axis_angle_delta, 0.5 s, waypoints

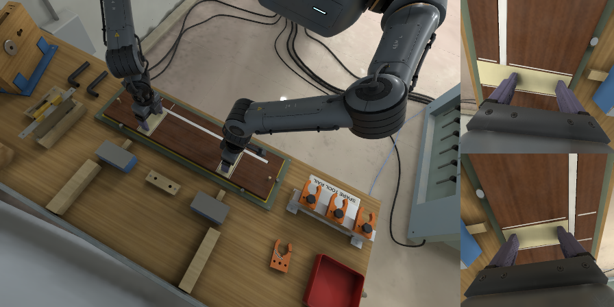R 456 -298 31, -1 0 -100, -100 -8 1, 78. L 430 40 31, 0 0 -100, 100 7 -1, 78. Base. Camera 760 137 812, -41 -13 -90, -52 85 11

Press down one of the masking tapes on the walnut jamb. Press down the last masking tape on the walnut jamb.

right position: -0.5 -0.1 2.3; rotation: -0.04 -1.00 0.01 1.6; gripper: 7.8
left position: -0.4 0.0 2.3; rotation: 0.17 -0.98 0.01 1.2; gripper: 7.8
base: 0.0 0.0 0.0
